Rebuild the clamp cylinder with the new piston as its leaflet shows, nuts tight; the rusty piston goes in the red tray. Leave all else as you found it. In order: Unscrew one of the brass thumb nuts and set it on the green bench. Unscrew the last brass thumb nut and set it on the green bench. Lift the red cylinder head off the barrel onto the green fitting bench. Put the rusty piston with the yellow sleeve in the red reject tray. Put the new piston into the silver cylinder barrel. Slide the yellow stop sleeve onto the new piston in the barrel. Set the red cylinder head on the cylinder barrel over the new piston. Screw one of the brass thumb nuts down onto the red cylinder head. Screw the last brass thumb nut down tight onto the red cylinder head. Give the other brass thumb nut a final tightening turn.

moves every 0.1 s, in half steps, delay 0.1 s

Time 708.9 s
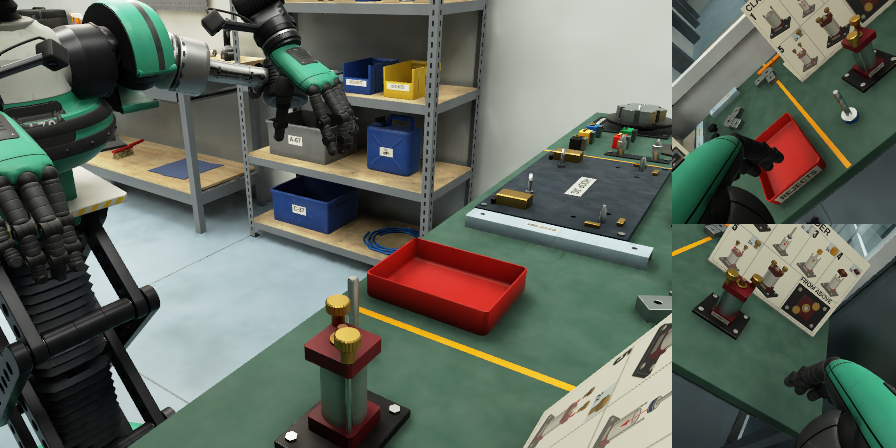C524 R427562377500600500577500436096t515488623i521606624m504606625r487607622l472604602e349571369 L487558456499600500424499565096t515512623i521394624m504394625r488393622l472396602e471551547

hold
R498492501 L498492501
R498476501e502482504 L498476501e497488495
R498458501e501466511 L498458501e496474493
R500448500499500498500e498456514 L500448500499500498500e493462495
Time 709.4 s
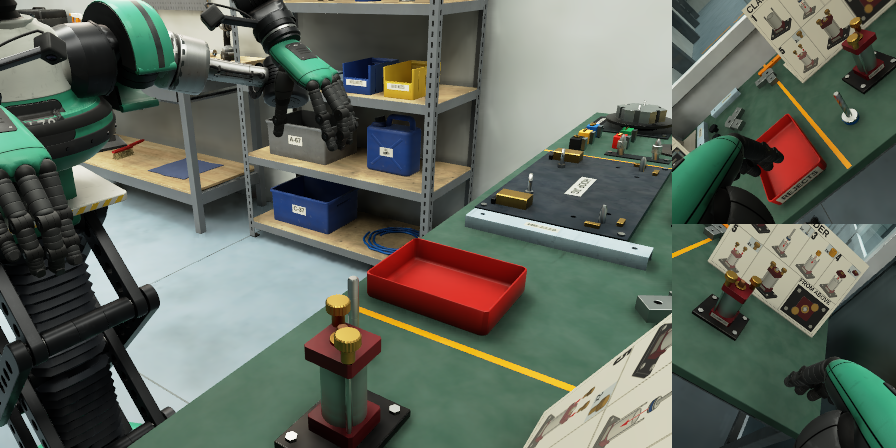C524 R427558377500600500577500436096t515488623i521606624m504606625r487607622l472604602e350570369 L487555456499600500424499565096t515512623i521394624m504394625r488393622l472396602e471550547

R498456501e499460516 L498456501e493466495
R500468500500500500500e496468515 L500468500e492470497
R502486499e496482511 L502486499501500502500e494486496
hold
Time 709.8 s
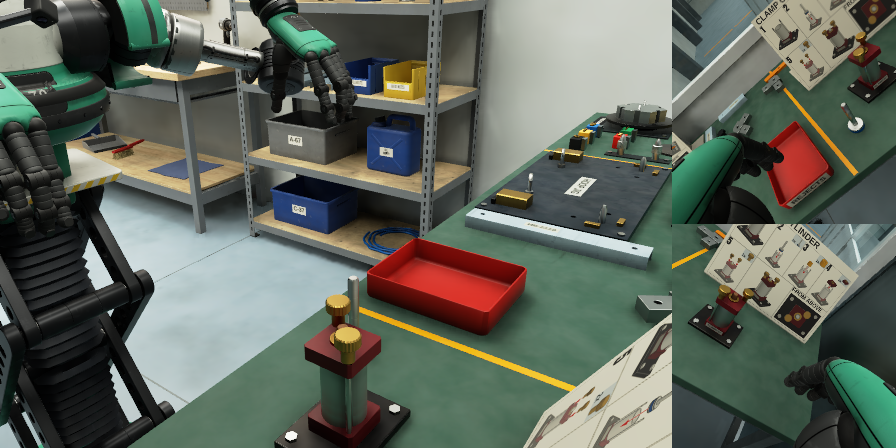C524 R426550377500600500577500436096t515488623i521606624m504606625r487607622l472604602e350562372 L487546457500600500424500565096t515512623i521394624m504394625r488393622l472396602e470543545

hold
hold
R500496500500500500500
R498498501
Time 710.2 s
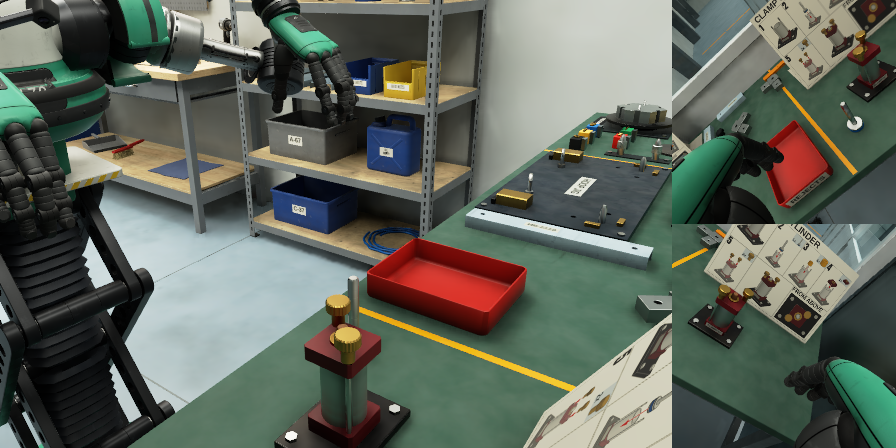C524 R427551377500600500577500436096t515488623i521606624m504606625r487607622l472604602e350561373 L487547456499600501424499565096t515512623i521394624m504394625r488393622l472396602e469543545

hold
Ri501500500r500494501l500499500 L500498500
Ri502500500m501500500r500467498l502482507
Rm502500500r502439474l505451500
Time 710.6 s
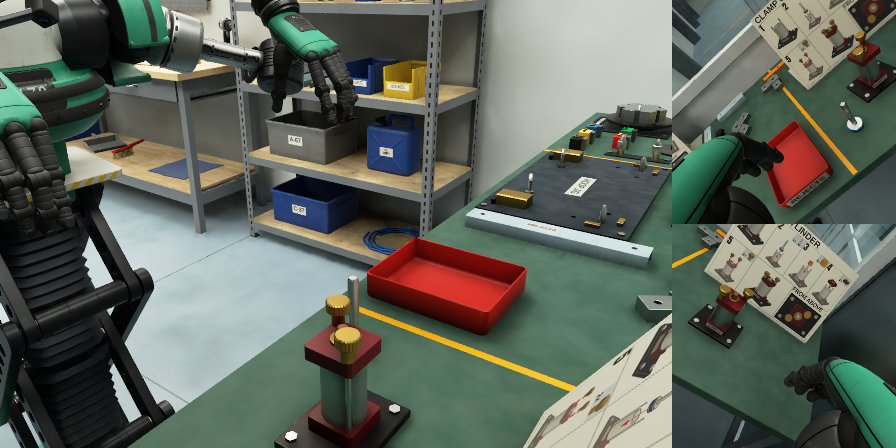C524 R427550377500600500577500436096t515488623i522605624m504606625r487602622l472602603e350561373 L487547457499600501424499565096t515512623i521394624m504394625r488393622l472396602e469543545

Rm502500500r502447453l507439474
Ri501500500r504472453l505458452
Rr501494474l503486463
Rr500499492l500500482
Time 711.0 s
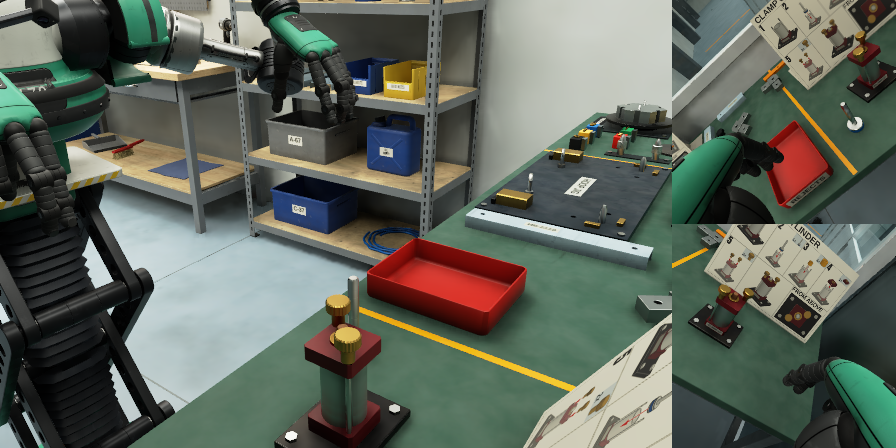C524 R426550377500600500577500436096t515488623i523605624m506606625r490540574l479537570e350561373 L487547457499600501424499565096t515512623i521394624m504394625r488393622l472396602e469543545

Rr500500498l500501496
Rr500500498l500501497 B501501500
B504503499
Rr500500498 B509507498
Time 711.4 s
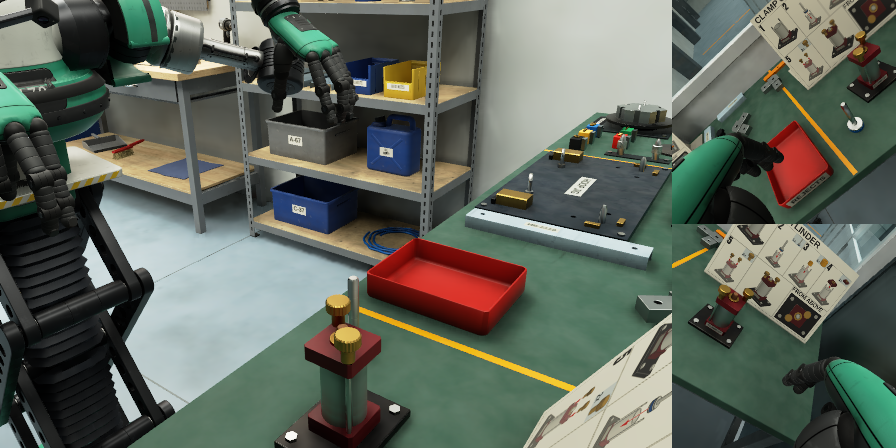C524 R427550377500600500577500436096t515488623i524605624m506606625r490540568l478539560e350561373 L487547457499600501424499565096t515512623i521394624m504394625r488393622l472396602e470543545

Rr500500498l501500500 B515512496
B521516495
Rr500501499 B526519493
B531523492
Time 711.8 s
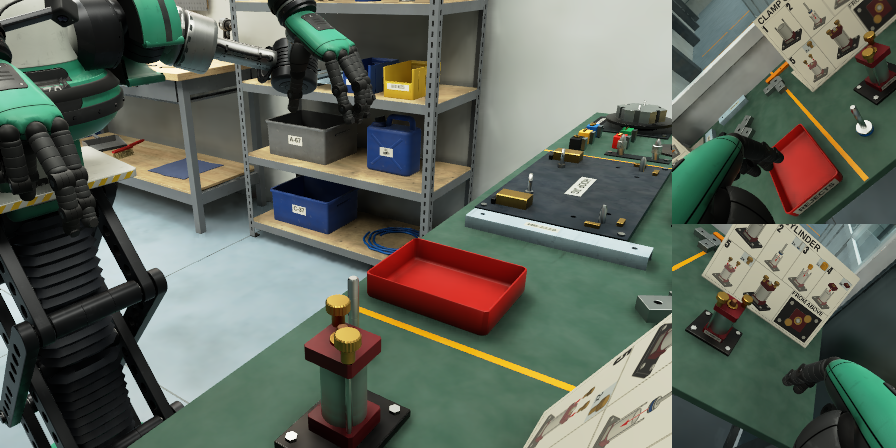C524 R434550376500600500576500435096t515488623i524605624m506606625r490540567l479539560e356561373 L495547455500600500425499566096t515512623i521394624m504394625r488393622l472396602e477543544

B535526491
B538529491
B540530490
B543533489
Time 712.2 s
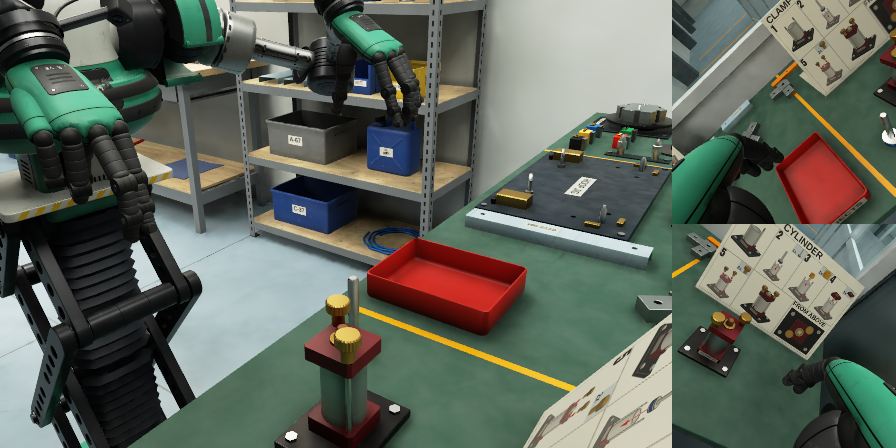C524 R449550373500600500574500433096t515488623i524605624m506606625r490540566l479539560e370561372 L512547450499600501427499568096t515512623i521394624m504394625r488393622l472396602e495543540

B545534489
B546535489
B546534488
B545533488
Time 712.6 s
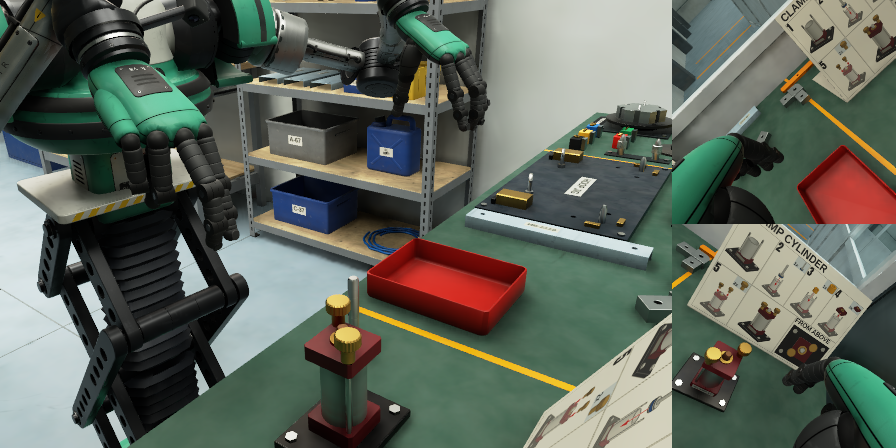C524 R468550369500600500572500431096t515488623i524605624m506606625r490540566l479539560e389561370 L534547444499600501429499570096t515512623i521394624m504394625r488393622l472396602e519543535

B543532489
B541531490
B539529490
B535527491
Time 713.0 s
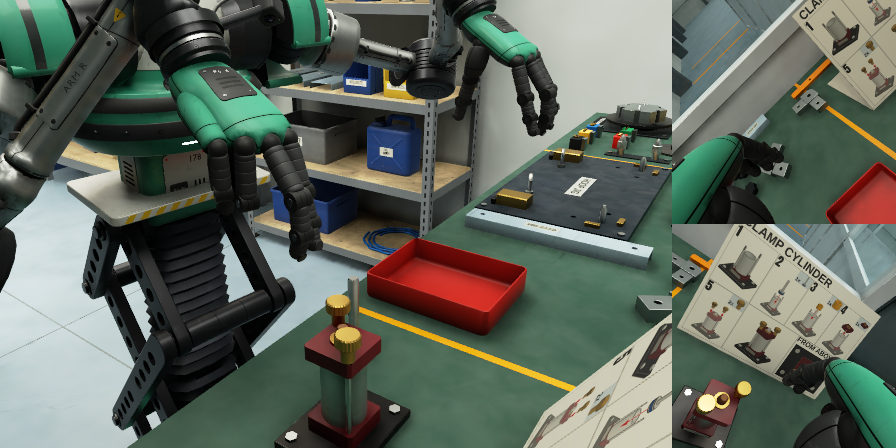C524 R486550364500600500570500429096t515488623i524605624m506606625r490540566l479539560e407561368 L554547437499600501431499572096t515512623i521394624m504394625r488393622l472396602e543543528

B531524492
B527520494
B522516495
B516512496
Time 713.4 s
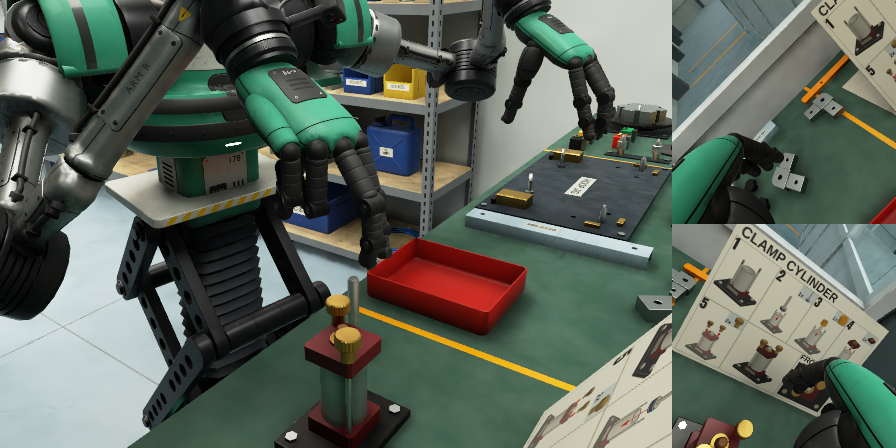C524 R500550361500600500568500427096t515488623i524605624m506606625r490540566l479539560e421561366 L569547433499600501433499574096t515512623i521394624m504394625r488393622l472396602e560543523

B510508497
hold
hold
hold
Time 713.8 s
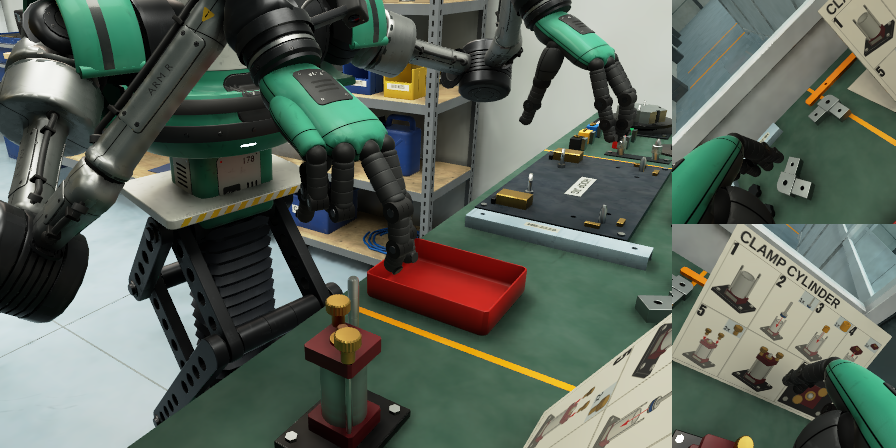C524 R503551360500600500568500427096t515488623i524605624m506606625r490540566l479539560e426561365 L573547431499600501433499574096t515512623i521394624m504394625r488393622l472396602e567543521

hold
R502500499
hold
hold
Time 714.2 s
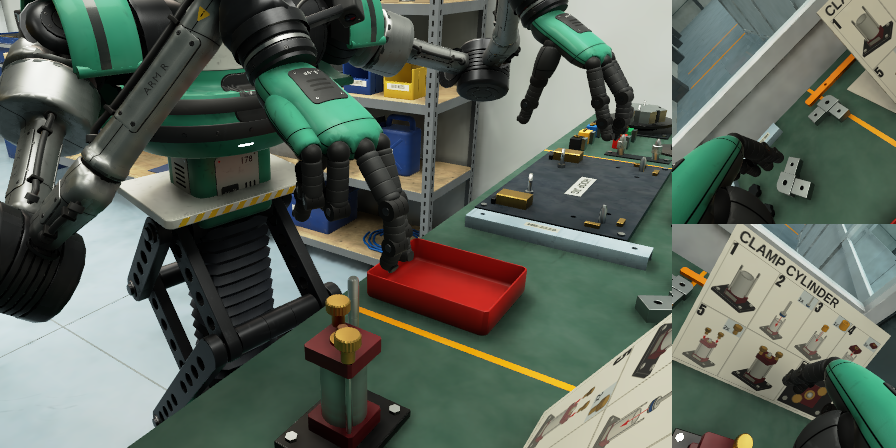C524 R503550360500600500568500427096t515488623i524605624m506606625r490540566l479539560e426561365 L573547431499600501433499574096t515512623i521394624m504394625r488393622l472396602e566543521

hold
hold
R499504503500508500500t500505501i500492501m500495500e493492495 L503498514
R499510507500518500500t500510501i500486501m500489500e486480485 L509500527
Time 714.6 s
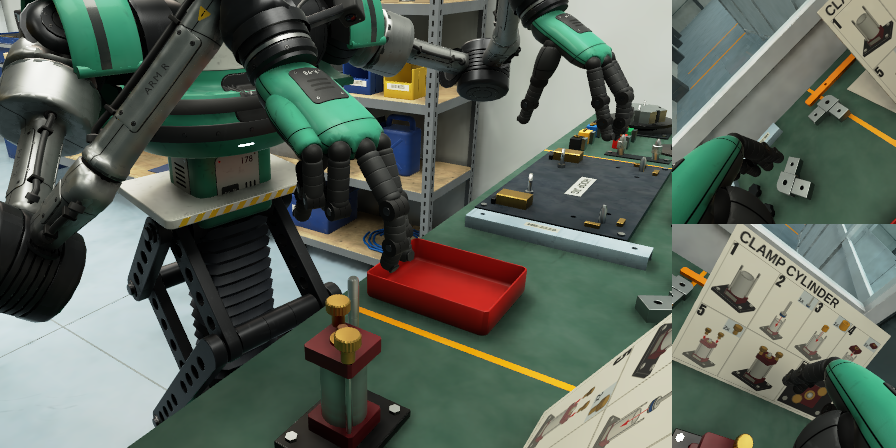C524 R503550360500600500568500426096t515488623i524605624m506606625r490540566l479539560e426561365 L573547431499600501433499574096t515512623i521394624m504394625r488393622l472396602e566543521

R499514512500526500500t500511501i500486500m500488500e479464475 L514500542
R498514514500530500500t500513500i500489500m500488500e480450470 L516502550
R496514515500532500500t500512500i500488500m500488500e482440469 L515498553e472446583
R496518513500534500500t500512500i500488500m500488500e486434471 L513498552e469470567
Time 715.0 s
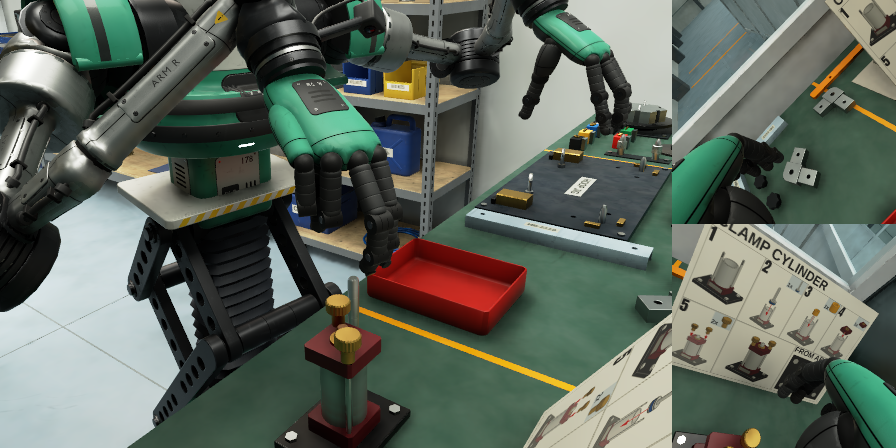C524 R503553362500600500553500415071t515503624i524587625m506591625r490540566l479539560e423555361 L576547440499600500433499574096t515512623i521394624m504394625r488393622l472396602e564539531

R496520515502538499500t500513500i500488500m500488500e492424470 L515496557e468536534
R498522514502542499500t500511500i500490500m500488500e500414473 L520500566500500500500
R499524516502544499500t500510500i500495500m500489500e512412479 L524504575
R498524519500546500500t500504500i500497500m500495500e521406485 L528502587e454576512
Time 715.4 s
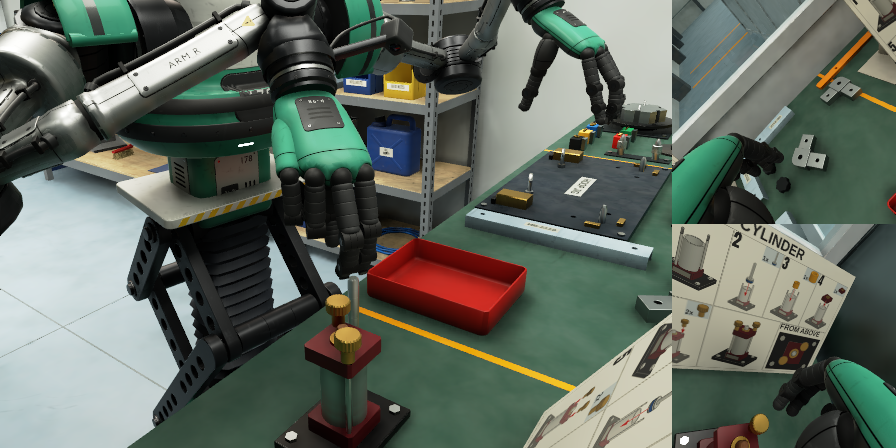C524 R502558365500600500528500404040t515518624i524572625m506575625r490540566l479539560e421540355 L579547452500600499433500574096t515512623i521394624m504394625r488393622l472396602e557543540

R496528522502554499500t500503500i500498500m500497500e534402492 L535500610e445568516
R495526521500554500500e540414500 L537500623e440552528
R495520516500542500500t501513498i499493499m500492498r500500498l500500498e535442503 L535502619e443528538
R496512511501524502500t500501500i500499500m500499500r500500499l500500499e522468504 L528502596e454506538
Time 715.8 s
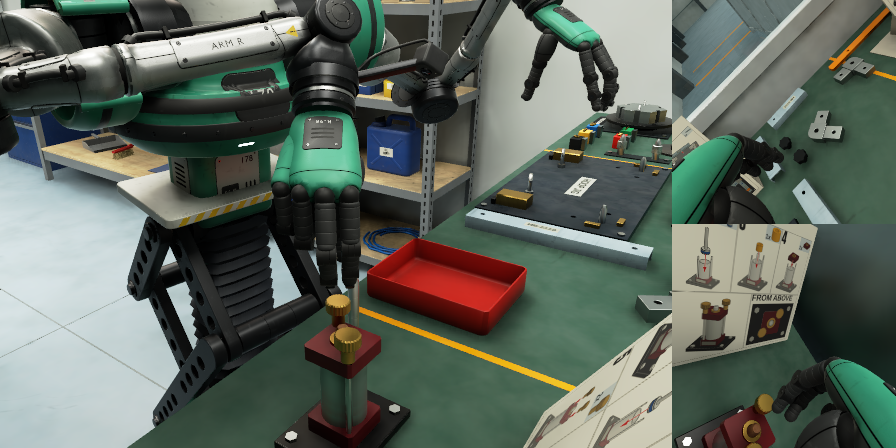C524 R501564369500600499494499400032t515522624i524569625m506570625r490540566l479539560e427521353 L586547473500600499433501574096t515512623i521394624m504394625r488393622l472396602e546558544

Rt500499500i500502500r500500501l500500501 L519500564e472502525
Rr500500501l500500501 L511498535502500499500
L505500515
hold
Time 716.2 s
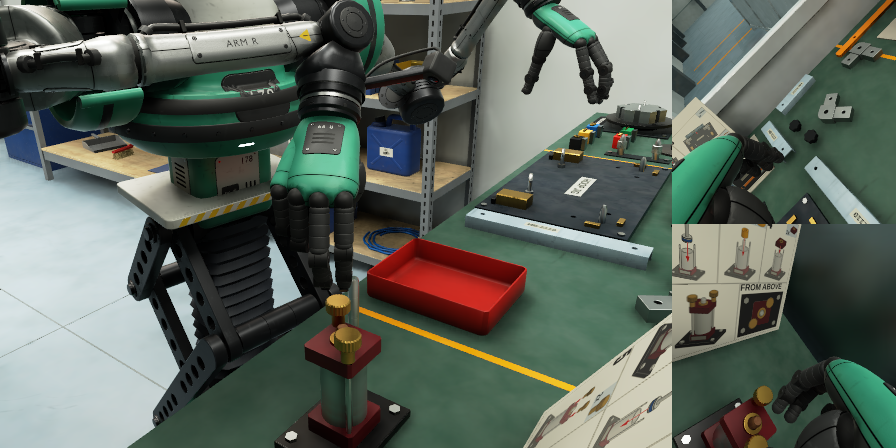C524 R501565370500600500487500401030t515524624i523570625m506569625r490540566l479539560e429517354 L590547485500600500433500574096t515512623i521394624m504394625r488393622l472396602e539559549

hold
hold
R499506503e500496500
R499514507e503490501
R498524510e503486501
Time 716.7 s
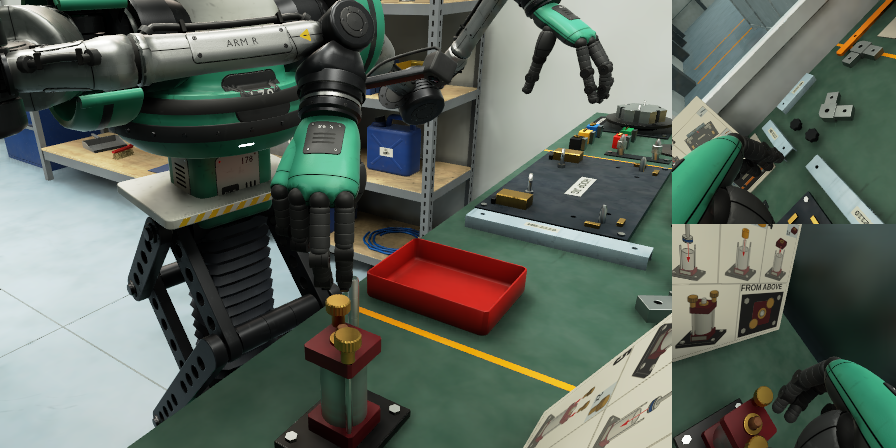C524 R501565370500600500487500401031t515524624i523570625m506569625r490540566l479539560e429517354 L590547485500600500433500574096t515512623i521394624m504394625r488393622l472396602e539559549

R497532513e505486502
R497536508e503486501
R500536504e505484502
R500524500e506484504
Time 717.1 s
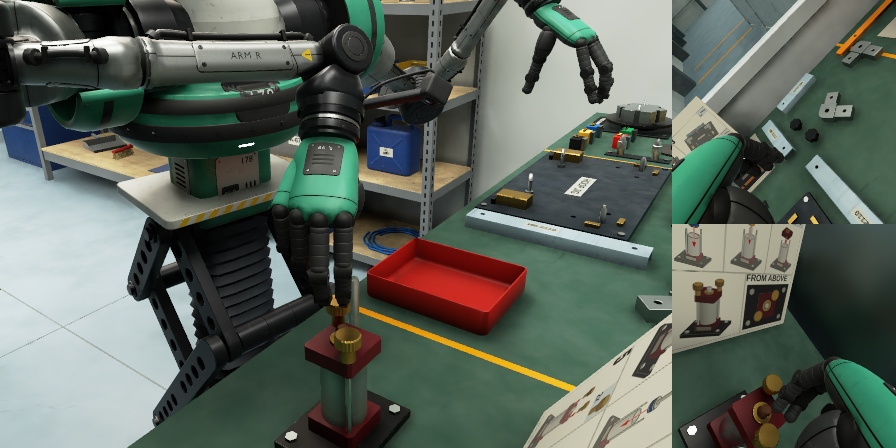C524 R500571372500600500487500401031t515524624i523570625m506569625r490540566l479539560e430515354 L590547485500600500433500574096t515512623i521394624m504394625r488393622l472396602e539559549

R500516500e503490501
Re504492503
hold
hold
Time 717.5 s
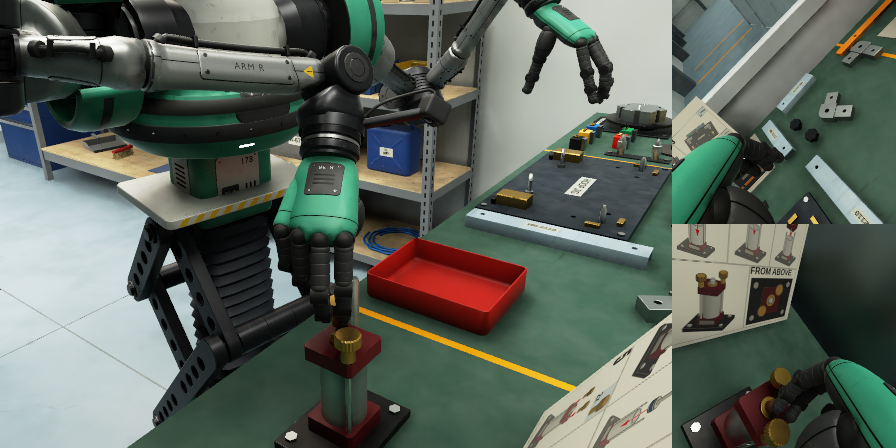C524 R500575372500600500487500401031t515524624i523570625m506569625r490540566l479539560e431512355 L590547485500600500433500574096t515512623i521394624m504394625r488393622l472396602e539560549

hold
hold
Rt500504500i500496500m500495500
Re501486502
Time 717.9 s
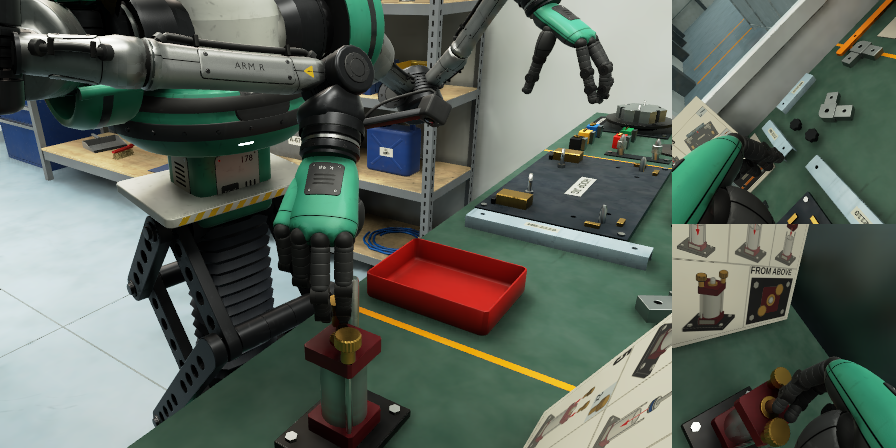C524 R500575372500600500487500401030t515524624i523570625m506569625r490540566l479539560e431512355 L590547485500600500433500574096t515512623i521394624m504394625r488393622l472396602e539559549

Rt500504500i500496500m500495500
R498500501499498498500t500504500i500496500m500495500e499478503
R500500500i500496500m500497500
R500498500500494500500t500499500i500496500m500500499
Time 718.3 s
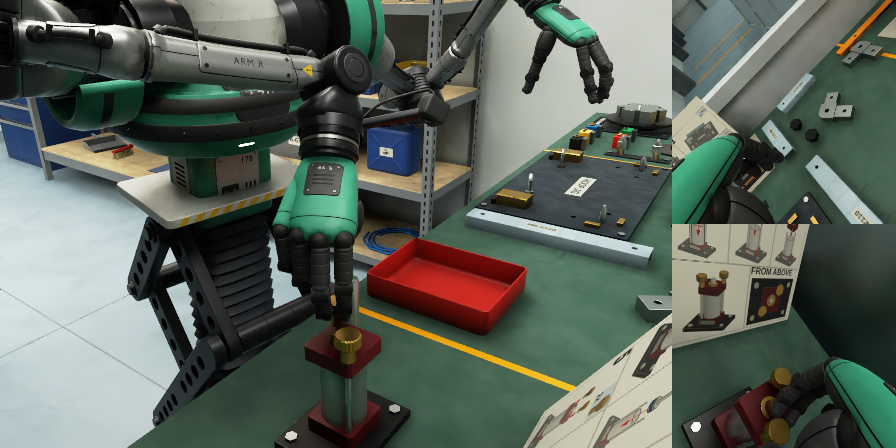C524 R500575372500600500488500401020t515528624i523564625m506564626r490540566l479539560e431509355 L590547485500600500433500574096t515512623i521394624m504394625r488393622l472396602e539559549

R500500500501486502500t499500500i500499500m500498499
R500500500500470500500t500506498i500498499m500495498r500500499l500500499
R500500500500436500500t501511497i499496498m500493498r500500497l501500497
R500498500502402499500
